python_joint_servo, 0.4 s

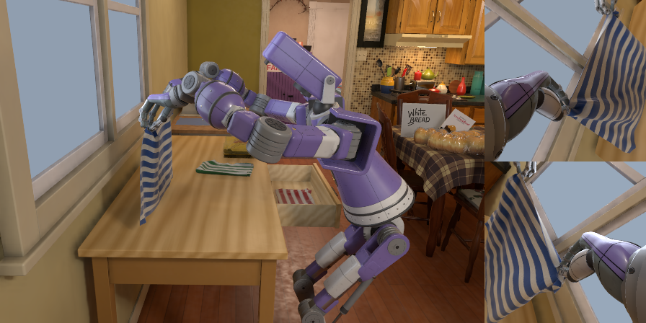R joints 112 51 -47 81 81 -65 -24, 667 -270 1169, 47 1 -88, 66 66 36, 0, tips 16 42 123, 20 56 125, 4 57 125, -13 52 122. L joints 129 45 -76 92 73 -55 6, 661 131 1168, 47 1 -88, -68 64 -35, 0, tips 15 -44 122, 21 -58 125, 4 -59 124, -13 -55 122. Torso joints 391. Base. Camera 387 1363 1450, -1 -95 -30, -100 0 2
right.servo_j([1.957, 0.898, -0.828, 1.418, 1.419, -1.130, -0.415])
right.gripper.move(0.000)
right.move_thumb(0.016, 0.042, 0.123)
right.move_index(0.020, 0.056, 0.125)
right.move_middle(0.004, 0.057, 0.125)
right.move_ring(-0.013, 0.052, 0.122)
left.servo_j([2.257, 0.779, -1.323, 1.599, 1.275, -0.962, 0.109])
left.gripper.move(0.000)
left.move_thumb(0.015, -0.044, 0.122)
left.move_index(0.021, -0.058, 0.125)
left.move_middle(0.004, -0.059, 0.124)
left.move_ring(-0.013, -0.055, 0.122)
torso.move(0.391)
base.move(0.000, 0.000, 0.000)

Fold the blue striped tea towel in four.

right.servo_j([1.873, 0.996, -0.817, 1.564, 1.479, -1.168, -0.387])
right.move_thumb(0.017, 0.053, 0.118)
right.move_index(0.020, 0.048, 0.122)
right.move_middle(0.004, 0.053, 0.123)
left.servo_j([2.212, 0.853, -1.323, 1.735, 1.322, -1.007, 0.129])
left.move_thumb(0.017, -0.053, 0.118)
left.move_index(0.020, -0.050, 0.122)
left.move_middle(0.004, -0.056, 0.123)
